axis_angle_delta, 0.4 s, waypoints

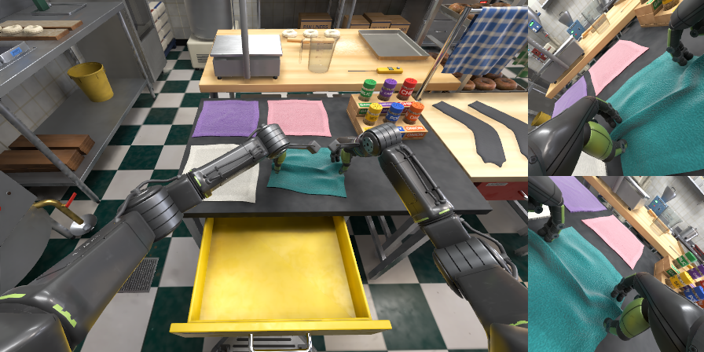R 602 -247 869, 0 0 -100, 99 13 0, 38, tips 15 20 124, 23 74 125, 7 73 126, -10 41 65, -21 39 59. L 602 -46 868, 1 1 -100, -99 11 -1, 29, tips 15 -25 124, 24 -69 126, 6 -69 126, -10 -40 64, -21 -40 58. Base. Head 0 50. Camera 101 -2 1409, 64 0 -77, 0 -100 0

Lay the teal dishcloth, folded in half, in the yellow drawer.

right position: -0.2 -0.2 0.4; rotation: -0.42 0.91 -0.02 0.6; gripper: 8.4; thumb: 0.0 -2.3 0.0; index: 0.0 2.2 0.0; middle: 0.0 2.3 0.0; ring: 0.0 -0.1 0.1; little: 0.0 0.0 0.1
left position: -0.2 0.0 0.6; rotation: 0.01 0.81 -0.59 0.9; gripper: 8.1; thumb: 0.0 2.8 -0.1; index: 0.0 -2.7 -0.1; middle: 0.0 -2.8 -0.1; ring: 0.0 0.0 0.1; little: 0.0 0.1 0.1
base: 0.0 0.0 0.0
